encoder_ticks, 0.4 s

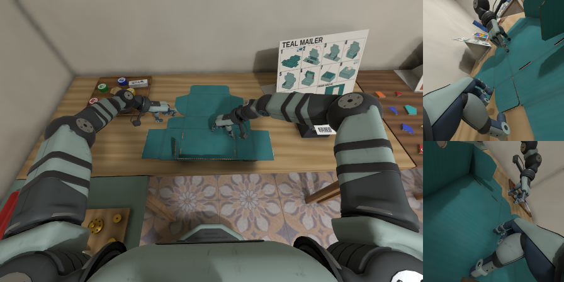R joints 95 22 50 77 15 -17 -92, 556 -57 12, 2 1 -100, 34 94 2, 55, tips 13 -8 104, 13 83 106, 6 36 62, -9 34 55. L joints 87 22 25 38 -35 -46 -67, 630 185 25, 6 -17 -98, -34 92 -18, 29, tips 13 -11 91, 13 -67 92, 6 -37 62, -8 -34 55. Torso joints 724. Base. Head -1 58. Camera 119 -2 642, 53 -1 -85, -2 -100 0
3133,2302,2616,2925,2213,1851,998,55,13,-8,104,13,83,106,6,36,62,-9,34,55,3035,2300,2336,2482,1654,1525,1286,29,13,-11,91,13,-67,92,6,-37,62,-8,-34,55,724,0,0,2048,2033,2708

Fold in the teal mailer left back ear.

3109,2286,2608,2894,2210,1844,992,44,12,-4,105,13,89,104,6,36,62,-9,34,56,2964,2267,2382,2400,1676,1507,1272,29,13,-11,91,13,-68,92,6,-37,62,-8,-34,55,722,0,0,2048,2034,2708
